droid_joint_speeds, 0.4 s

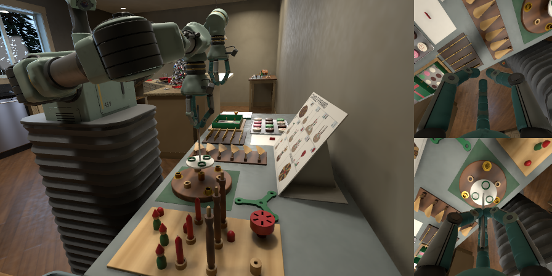R joints 99 20 -84 109 -119 118 40, 423 -37 223, 0 0 -100, -98 -18 0, 0, tips 0 -8 146, 7 4 146, -7 4 146. L joints 126 55 -103 109 -108 124 -80, 423 296 322, 0 0 -100, -1 -100 0, 14, tips 0 15 147, 13 -8 147, -13 -8 147. Torso joints 385. Base. Camera 614 -660 401, -24 91 -33, 97 24 -4

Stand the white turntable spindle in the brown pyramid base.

[-0.03, -0.01, -0.03, 0.01, -0.02, -0.05, -0.07, 1.00, 0.000, 0.000, 0.000, 0.000, 0.000, 0.000, 0.000, 0.000, 0.000, 0.00, 0.00, 0.00, 0.00, 0.00, 0.00, 0.00, 0.90, 0.000, 0.000, 0.000, 0.000, 0.000, 0.000, 0.000, 0.000, 0.000, 0.000, 0.000, 0.000, 0.000]
